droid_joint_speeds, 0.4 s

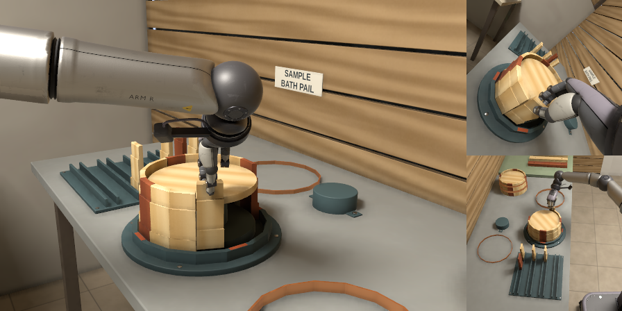R joints 90 77 78 54 -38 -80 -91, 458 -459 126, 4 13 -99, 51 85 13, 4, tips 12 31 104, 19 47 105, 5 48 105, -9 36 47. Torso joints 774. Base. Camera 50 -1004 380, 61 73 -29, 77 -64 0

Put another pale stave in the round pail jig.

[0.05, 0.01, -0.04, 0.15, -0.16, 0.12, 0.15, 1.00, 0.000, 0.000, 0.000, 0.000, 0.000, 0.000, 0.000, 0.000, 0.000, 0.000, 0.000, 0.000, 0.000, 0.000, 0.000, 0.000]
